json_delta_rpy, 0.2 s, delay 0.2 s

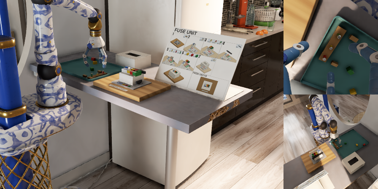R 348 -6 80, 0 -1 -100, 1 100 -1, 87, tips 0 -57 147, 42 24 147, -43 24 147. Base. Camera -803 -1394 614, 68 63 -37, 68 -73 1

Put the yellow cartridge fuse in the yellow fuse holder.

{"arm": {"position": {"x": -0.1, "y": -0.2, "z": -0.8}, "grip": 0.39, "thumb": {"thumb_x": 0.0, "thumb_y": 6.3, "thumb_z": 0.0}, "index": {"index_x": -6.3, "index_y": -3.5, "index_z": 0.1}, "middle": {"middle_x": 6.3, "middle_y": -3.4, "middle_z": 0.1}}}
